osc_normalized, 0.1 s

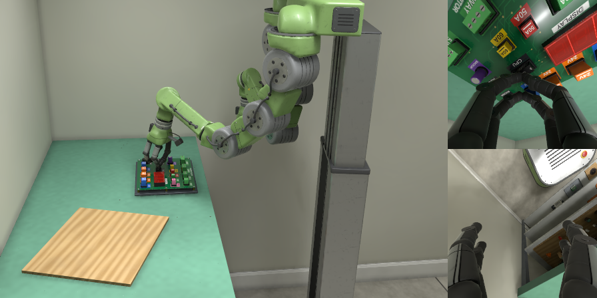R 185 -437 45, 1 0 -100, 50 87 0, 126, tips 18 -74 147, 18 74 147, -18 74 147, -18 -74 147. L 510 -174 53, 24 -13 -96, 49 87 0, 0, tips 19 4 145, 18 -6 145, -18 -5 146, -18 6 146. Base. Camera 182 1585 805, 4 -93 -37, -100 -5 2

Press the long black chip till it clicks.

[0.004, -0.001, -0.002, 0.000, 0.000, 0.000, -1.00, 0.000, 0.000, 0.000, 0.000, 0.000, 0.000, 0.000, 0.000, 0.000, 0.000, 0.000, 0.000, 0.004, 0.000, 0.091, 0.000, 0.000, 0.000, 1.00, 0.000, 0.000, 0.000, 0.000, 0.000, 0.000, 0.000, 0.000, 0.000, 0.000, 0.000, 0.000, 0.000, 0.000, 0.000]
